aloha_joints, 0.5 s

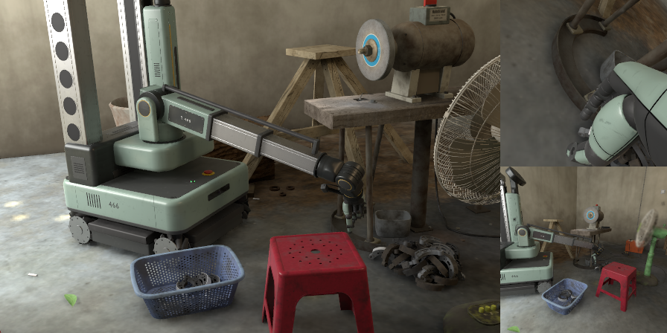R joints 2 77 173 183 33 -85 -109, 760 71 147, 4 -6 -100, -20 98 -7, 19, tips 15 23 125, 15 71 126, 6 43 74, -10 41 66. Torso joints 15. Camera 1362 -1541 927, -50 81 -31, 86 51 -4
[0.030, 1.349, 0.173, 0.183, 0.571, -1.486, -1.906, 0.20, 0.015, 0.023, 0.125, 0.015, 0.071, 0.126, 0.006, 0.043, 0.074, -0.010, 0.041, 0.066, 0.015]

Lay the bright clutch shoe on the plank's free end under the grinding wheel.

[-0.033, 1.314, 0.207, 0.217, 0.657, -1.395, -1.904, 0.20, 0.015, 0.023, 0.125, 0.015, 0.071, 0.125, 0.006, 0.043, 0.073, -0.010, 0.040, 0.065, 0.015]
